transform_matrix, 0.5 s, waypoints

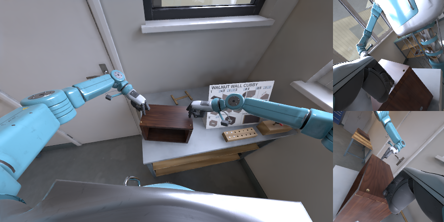R 467 -97 982, 5 29 -95, 35 89 29, 0, tips 21 44 80, 18 46 124, 6 43 75. L 467 156 982, -17 -24 -96, 35 89 -29, 0, tips 21 -44 81, 18 -46 124, 6 -43 74. Base. Head 4 52. Camera 104 5 1471, 62 5 -78, 8 -100 0
right matrix: -0.934 0.354 0.047 0.467 0.351 0.889 0.294 -0.097 0.062 0.291 -0.955 0.982; gripper: 0.000; thumb: 0.021 0.044 0.080; index: 0.018 0.046 0.124; middle: 0.006 0.043 0.075
left matrix: -0.922 0.350 -0.165 0.467 0.382 0.892 -0.241 0.156 0.063 -0.285 -0.956 0.982; gripper: 0.000; thumb: 0.021 -0.044 0.081; index: 0.018 -0.046 0.124; middle: 0.006 -0.043 0.074
base: 0.000 0.000 0.000
head: 0.075 0.903

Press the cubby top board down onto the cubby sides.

right matrix: -0.935 0.352 0.029 0.466 0.347 0.897 0.273 -0.100 0.070 0.266 -0.961 0.960; thumb: 0.021 0.045 0.080; index: 0.016 0.051 0.125
left matrix: -0.922 0.351 -0.166 0.467 0.382 0.897 -0.225 0.157 0.070 -0.270 -0.960 0.960; thumb: 0.022 -0.045 0.081; index: 0.016 -0.052 0.126; middle: 0.007 -0.044 0.074
